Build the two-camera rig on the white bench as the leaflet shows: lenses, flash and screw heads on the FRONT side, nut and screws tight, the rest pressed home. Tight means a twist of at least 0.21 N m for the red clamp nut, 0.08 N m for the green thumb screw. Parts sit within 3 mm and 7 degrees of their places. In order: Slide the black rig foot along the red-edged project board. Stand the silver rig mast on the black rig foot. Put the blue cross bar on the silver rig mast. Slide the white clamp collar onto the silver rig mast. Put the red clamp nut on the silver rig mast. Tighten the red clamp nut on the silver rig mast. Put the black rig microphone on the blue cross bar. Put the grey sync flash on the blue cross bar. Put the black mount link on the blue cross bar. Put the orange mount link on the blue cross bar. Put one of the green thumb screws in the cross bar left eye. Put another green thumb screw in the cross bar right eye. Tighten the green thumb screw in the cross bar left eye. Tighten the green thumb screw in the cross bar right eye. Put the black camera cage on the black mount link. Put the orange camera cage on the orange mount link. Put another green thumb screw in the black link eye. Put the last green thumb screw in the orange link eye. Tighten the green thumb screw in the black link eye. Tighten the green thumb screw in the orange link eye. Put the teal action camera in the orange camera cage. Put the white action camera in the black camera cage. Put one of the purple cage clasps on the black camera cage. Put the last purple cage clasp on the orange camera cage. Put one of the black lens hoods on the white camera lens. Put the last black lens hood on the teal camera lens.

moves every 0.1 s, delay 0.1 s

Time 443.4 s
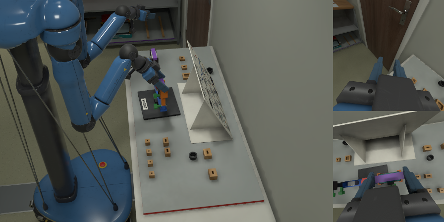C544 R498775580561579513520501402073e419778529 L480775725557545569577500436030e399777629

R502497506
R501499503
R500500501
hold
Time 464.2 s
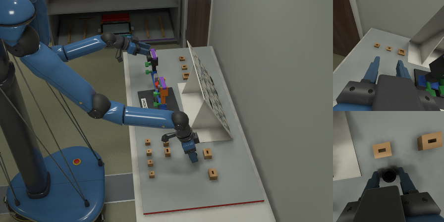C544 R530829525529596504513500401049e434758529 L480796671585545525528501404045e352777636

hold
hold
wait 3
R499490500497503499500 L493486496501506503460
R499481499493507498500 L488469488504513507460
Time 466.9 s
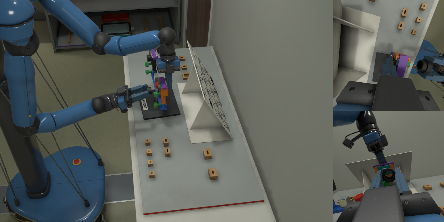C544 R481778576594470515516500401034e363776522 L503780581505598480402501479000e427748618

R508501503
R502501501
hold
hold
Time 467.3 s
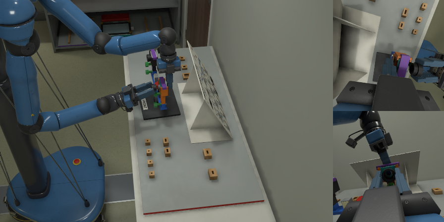C544 R486778578593470519520500402034e366776524 L504780581505598480402500479000e428748618

L498500501
hold
hold
L499500500
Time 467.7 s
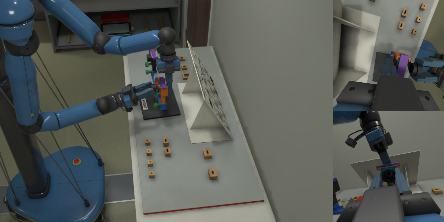C544 R486778578593470519520500402034e366776524 L503780581505598480402500479000e428748618

hold
hold
hold
R500500503 L498501501
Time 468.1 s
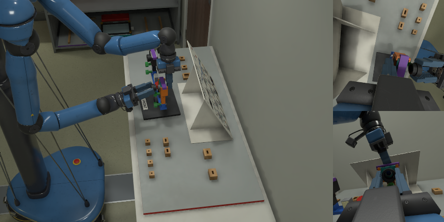C544 R486778578593470519520500402034e366776524 L503780581505598480402500479000e428748618

R502501504
R502501504 L498501501
R502500502 L497501501
R502500502
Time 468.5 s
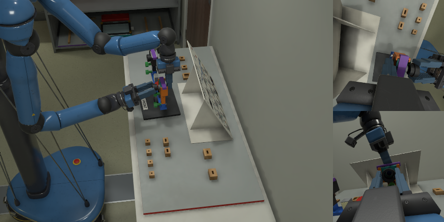C544 R487778579593470519520500402034e367777525 L503780581505598480402500479000e427748618

R502500502
R503500502 L498500501
R504500502 L497501501
R502500502
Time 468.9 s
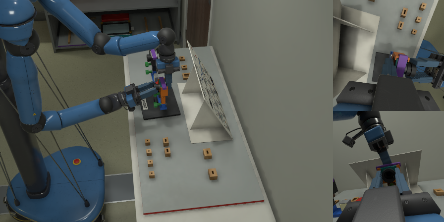C544 R489778579593470519521500402034e368777526 L503780581505598480402501479000e427749618

R500500502
hold
hold
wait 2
R499500501500498499500 L499500502500499500500
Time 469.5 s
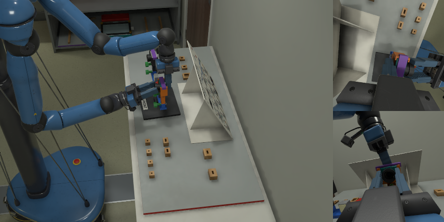C544 R489778579593470519520500402034e369777527 L502781581505598480402500479000e427749618

R501500501500497499500 L499500502500498500500
R502500502 L497499501500498500500
R502500502 L495500500
R503500503 L493501500
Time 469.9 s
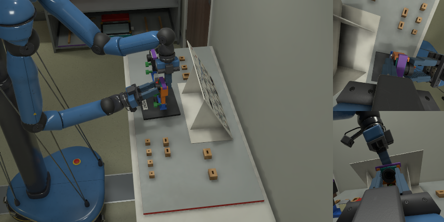C544 R490778579593469522523500403034e369777527 L502780581505598481403501477000e427749618

R504500503 L493501499
R505500503 L492501499
R505499503 L492501499
hold
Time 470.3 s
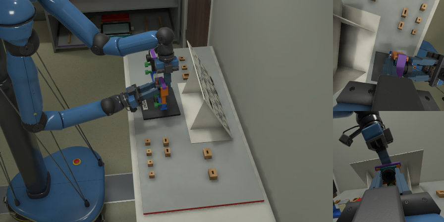C544 R490778579593469522523500403034e369777527 L501780581506598480403501477000e426750618

L493503499
hold
hold
R500499503500502500500 L496503500500502502500
R497499502500503500511 L498503500500503502500
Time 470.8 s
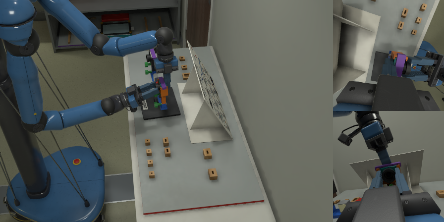C544 R490778579593469521522500402034e369777527 L501780581505598480402501478000e426750618

R497498502 L500502501
hold
hold
R496501501500500500515 L498499501
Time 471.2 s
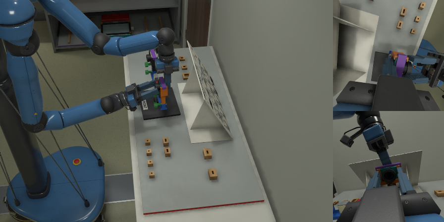C544 R490778580593469519521500402045e369777527 L502780581504598481402500479000e427749618

R484505498 L501490501
R471506496 L503480502500500500540
R459496494 L503476502500500500540
R453484494 L503479502500500500540
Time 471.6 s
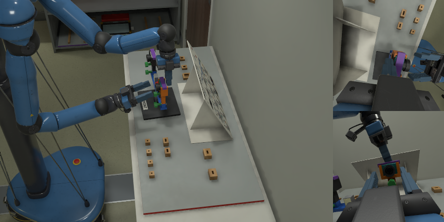C544 R481779578593470519520500402060e365776523 L503775582504598481402500479000e428747618

R459477496 L501487501500500499540
R471475499 L499496501500500500540
R485484501 L499501501500500500540
L500501502500500500535
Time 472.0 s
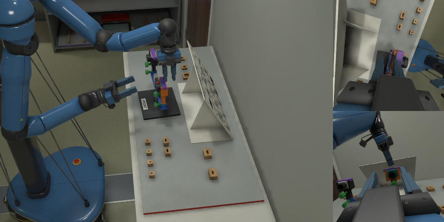C544 R466770576593470519521501402060e356772511 L503770581504598481402500479032e431745617

hold
hold
hold
hold
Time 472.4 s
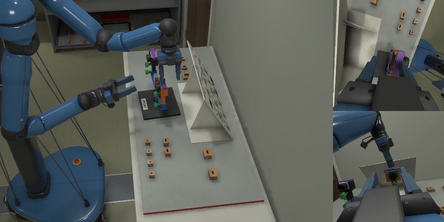C544 R466769576593469519521501402060e355772510 L504770582504598481402500479060e431744617

hold
hold
R498500502
hold
hold
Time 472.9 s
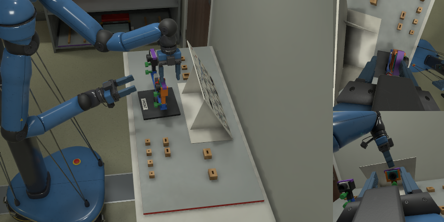C544 R466769576593469519521501402060e355772510 L504770582504598481402500479060e431744617

hold
R498498501 L499498501
R498492501e497491501 L499492501e501489497
R498484502e498482501 L498484501e501481498
R498478502e497478501 L498478501e501476497
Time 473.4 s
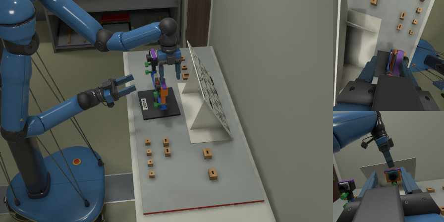C544 R466768576593469519521500402060e355771510 L504768582504598481402500479060e431743617

R498474502e497479501 L498474501e503475497
R499476501e497479501 L498476501e503476497
R499479501e497479501 L499479501e501477497
R498481501e497479501 L499482501e501478498
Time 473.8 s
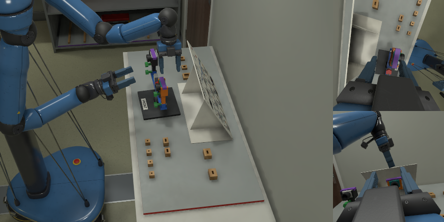C544 R466756576593469519521501402060e355759510 L504756582504598481402500479060e431731617

R498483502e498480501 L499483501e501478498
R498488502e498480502 L498488501e499480498
hold
hold
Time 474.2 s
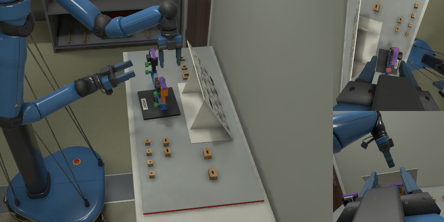C544 R466749576593469519521500402060e355752510 L504750581504598481402500479060e431725617

L499500501
R499499501
hold
hold
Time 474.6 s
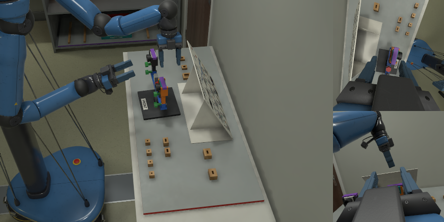C544 R466749576593469519521501402060e355752510 L504750581504598481402500479060e431724617

hold
hold
hold
hold
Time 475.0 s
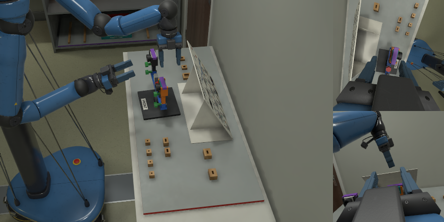C544 R466749576593469519521501402060e355752510 L504750581504598481402500479060e431724617

hold
hold
hold
